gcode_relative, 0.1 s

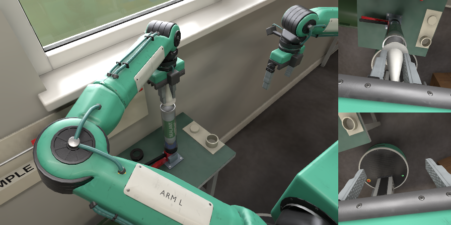R 432 -211 341, 0 1 -100, 0 -100 -1, 110. L 565 167 364, 0 0 -100, 11 -99 0, 28. Base. Camera 98 443 844, 60 -36 -71, -55 -83 -5

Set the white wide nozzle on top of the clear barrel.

T1 G91 G1 X-0.4 Y0.2 Z0.2
T2 G91 G1 X0.3 Y0.8 Z0.6 A0.0 B0.0 C0.0 S23.4
